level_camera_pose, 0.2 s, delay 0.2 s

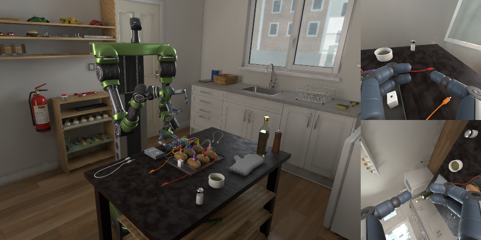R 31 326 1169, 85 52 -10, -51 85 12, 34, tips 0 -26 129, 12 24 131, -12 25 131. L -47 625 1346, 28 30 -91, -95 -4 -30, 34, tips 0 26 130, 12 -25 130, -12 -25 131. Base. Camera 1549, 1 32 95, 100 -2 0
R508581542585552490449585512034t500500500i500500500m500500500 L488656586528530409405496470034t500500500i500500500m500500500 B500500500

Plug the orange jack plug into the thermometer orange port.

L480661584510533406402517496034
